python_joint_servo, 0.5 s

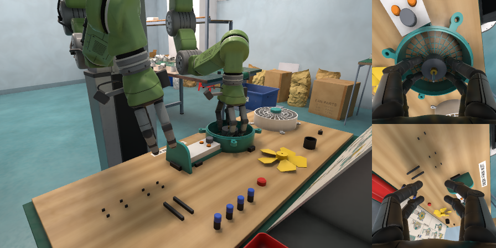R joints 12 -23 69 66 144 136 -28, 483 -219 142, 13 22 -97, -87 49 0, 43, tips 18 -30 147, 18 29 146, -18 29 146, -18 -30 146. L joints -18 -8 27 92 124 142 117, 427 87 56, 0 0 -100, -91 42 0, 49, tips 18 32 147, 18 -32 147, -18 -32 146, -18 32 146. Torso joints 764. Base. Camera 853 -475 351, -70 61 -37, 67 75 -2
right.servo_j([0.207, -0.403, 1.211, 1.145, 2.511, 2.370, -0.497])
right.gripper.move(0.043)
right.move_thumb(0.018, -0.030, 0.147)
right.move_index(0.018, 0.029, 0.146)
right.move_middle(-0.018, 0.029, 0.146)
right.move_ring(-0.018, -0.030, 0.146)
left.servo_j([-0.308, -0.148, 0.471, 1.601, 2.170, 2.482, 2.047])
left.gripper.move(0.049)
left.move_thumb(0.018, 0.032, 0.147)
left.move_index(0.018, -0.032, 0.147)
left.move_middle(-0.018, -0.032, 0.146)
left.move_ring(-0.018, 0.032, 0.146)
torso.move(0.764)
base.move(0.000, 0.000, 0.000)

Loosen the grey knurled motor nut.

right.gripper.move(0.044)
right.move_index(0.018, 0.030, 0.147)
right.move_middle(-0.018, 0.030, 0.147)
right.move_ring(-0.018, -0.031, 0.147)
left.servo_j([-0.307, -0.229, 0.635, 1.484, 2.218, 2.421, 0.919])
left.move_thumb(0.019, 0.032, 0.147)
